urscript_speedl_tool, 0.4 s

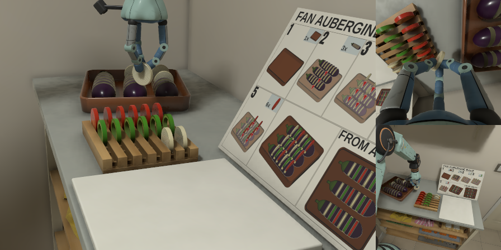R -89 213 997, -2 100 -4, 52 5 85, 5, tips 0 -12 147, 7 7 144, -7 7 145. Base. Camera 346, 1 33 94, 100 -2 0

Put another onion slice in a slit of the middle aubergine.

speedl(in_tool([0.149, 0.170, -0.006, 0.04, -0.05, -0.74]), a=5)
rq_move(255)
set_thumb([0.000, 0.000, 0.000])
set_index([0.000, 0.000, 0.000])
set_middle([0.000, 0.000, 0.000])
set_base([0.000, 0.000, 0.000])
